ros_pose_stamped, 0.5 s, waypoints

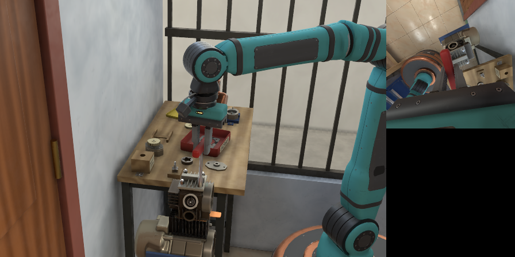R 563 179 211, 0 0 -100, 94 -34 0, 18. Base. Camera 590 1138 712, 0 -91 -42, -100 -1 3
pose: {position: {x: 0.5627, y: 0.1790, z: 0.2112}, orientation: {x: -0.820, y: -0.573, z: 0.002, w: 0.002}}
gripper: {position: 0.0176}
base: {forward: 0.0000, left: 0.0000, turn_left: 0.000}

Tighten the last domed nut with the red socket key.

pose: {position: {x: 0.5715, y: 0.1665, z: 0.2331}, orientation: {x: -0.533, y: -0.846, z: 0.002, w: 0.002}}
gripper: {position: 0.0002}
